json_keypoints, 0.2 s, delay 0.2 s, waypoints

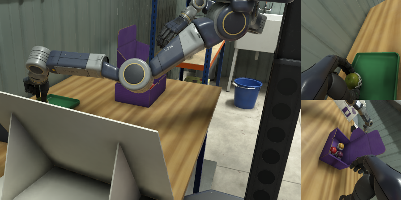R 390 -245 953, 34 2 -94, 25 96 12, 73, tips 15 3 124, 21 91 125, 4 90 125, -13 91 122, -27 91 108. L 686 284 816, 10 -9 -99, -73 67 -13, 41, tips 15 -17 124, 24 -73 125, 6 -74 125, -10 -40 62, -21 -39 56. Base. Camera -39 1136 1280, 32 -87 -38, -93 -36 6
{"right": {"points": [349.2, -247.6, 1066.1, 378.5, -289.3, 948.0, 401.9, -200.0, 958.8], "thumb": [14.8, 2.6, 124.1], "index": [21.3, 90.9, 125.3], "middle": [4.3, 90.2, 125.1], "ring": [-12.6, 91.0, 121.7], "little": [-27.2, 91.4, 108.4]}, "left": {"points": [674.6, 294.8, 934.6, 664.2, 304.6, 811.6, 708.8, 263.5, 819.8], "thumb": [15.2, -17.3, 124.0], "index": [23.9, -72.6, 125.0], "middle": [6.3, -74.3, 125.4], "ring": [-9.6, -40.3, 62.0], "little": [-20.6, -39.3, 56.1]}, "base": [0.0, 0.0, 0.000]}

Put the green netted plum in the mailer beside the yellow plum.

{"right": {"points": [348.8, -247.8, 1066.2, 378.1, -289.6, 948.0, 401.6, -200.1, 958.9], "thumb": [14.9, 2.5, 124.1], "index": [21.3, 91.1, 125.3], "middle": [4.4, 90.4, 125.1], "ring": [-12.6, 90.9, 121.7], "little": [-27.5, 92.9, 108.3]}, "left": {"points": [674.0, 293.6, 935.9, 669.6, 299.7, 813.8, 703.6, 268.1, 820.0], "thumb": [15.3, -25.1, 123.1], "index": [23.6, -68.9, 124.4], "middle": [6.3, -69.3, 124.4], "ring": [-9.6, -40.3, 59.0], "little": [-20.7, -39.0, 54.7]}, "base": [0.4, 0.1, 0.000]}
